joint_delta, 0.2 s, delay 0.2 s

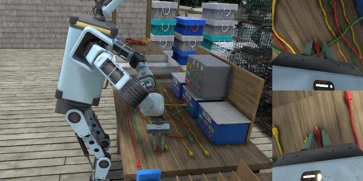R joints 73 59 -102 107 -135 86 -26, 343 -424 25, -2 -50 -87, -100 2 1, 27. L joints 78 -14 -110 68 -134 90 -33, 415 -69 32, 38 32 -86, 77 -63 11, 33. Torso joints 485. Base. Camera 72 -1358 738, 14 91 -38, 99 -14 3

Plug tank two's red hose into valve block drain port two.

R490490498480494486501500 L485485489465494483491500 B500500500
